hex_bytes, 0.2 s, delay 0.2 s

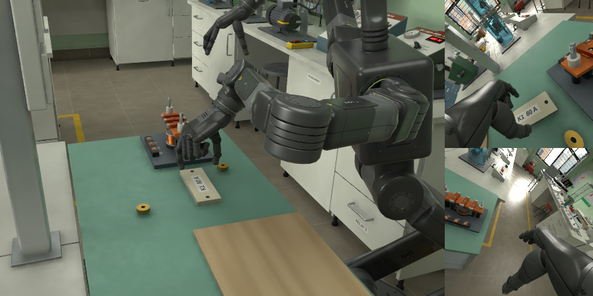R 20 337 1425, 0 100 0, -100 0 0, 96, tips 15 -12 123, 21 106 124, 4 106 125, -13 107 122, -28 104 102. L -46 493 979, 0 100 0, 94 0 33, 45, tips 15 -6 124, 15 -87 126, 7 -44 74, -10 -41 66, -21 -39 59. Base. Camera 556, 1 42 91, 100 -2 0

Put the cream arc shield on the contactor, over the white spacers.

7FB7FF8018008008000008008008008008008008008008008008008008008008007F7808810800800800893800800800800800800800800800800800800800800800800800800
